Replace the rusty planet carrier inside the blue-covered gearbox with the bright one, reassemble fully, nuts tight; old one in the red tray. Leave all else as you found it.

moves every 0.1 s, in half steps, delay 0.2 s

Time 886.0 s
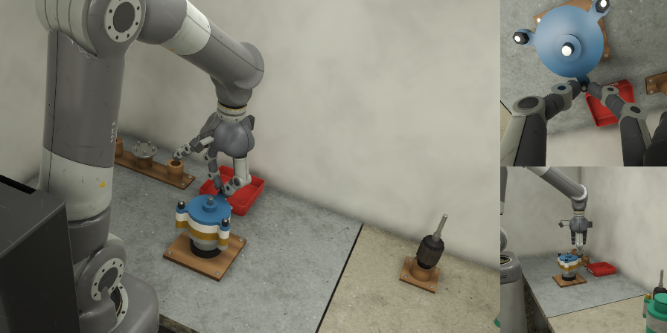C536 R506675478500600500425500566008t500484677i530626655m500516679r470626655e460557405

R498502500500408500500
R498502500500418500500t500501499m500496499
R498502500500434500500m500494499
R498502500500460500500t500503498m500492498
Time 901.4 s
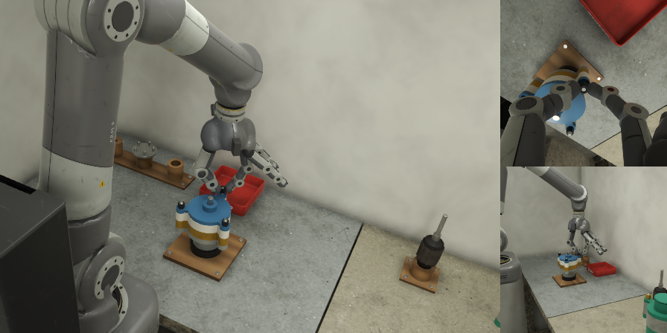C536 R506675478500600500592500539008t500483676i530626655m500515678r470626655e459557405

R500500500500406500500
R500500500500404500500
R500500500500406500500
R500500500498406500500
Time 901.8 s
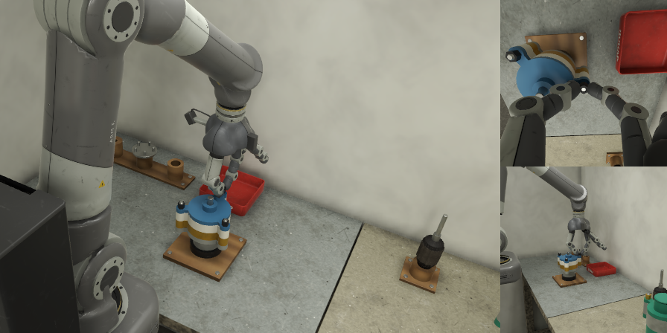C536 R506675478500600500542500591008t500483676i530626655m500515678r470626655e459557405

R500500500498404500500
R500500500500404502500
R500500500500406502500
R500500500500406500500
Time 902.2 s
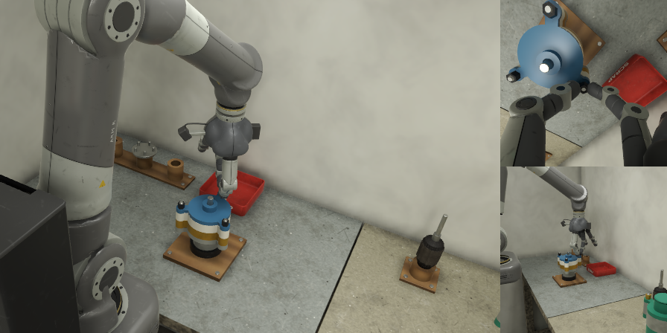C536 R506675478500600500471500596008t500483675i530626655m500515678r470626655e460557405

R500500500500404500500
R500500500500404500500
R500500500500406500500
R500500500500406500500
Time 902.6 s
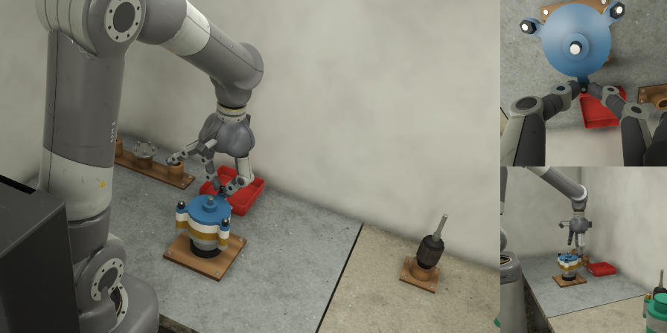C536 R506675477500600500414500551008t500483675i530626655m500515678r470626655e460557405

R500500500500406500500
R500500500500416500500
R500500500500430500500
R500494500500456500500
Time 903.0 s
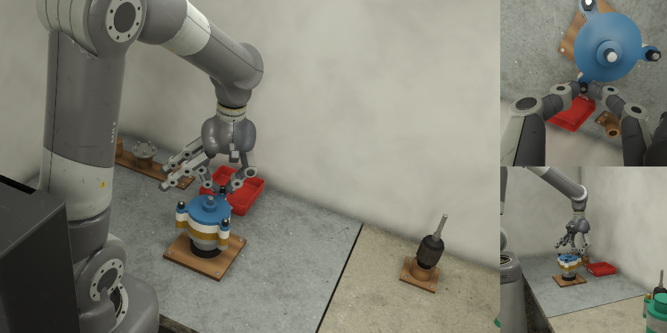C536 R506675478500600500402500482008t500483675i530626655m500515678r470626655e460557405

R500486500500484500500
R500482500
R500482500
R500486502
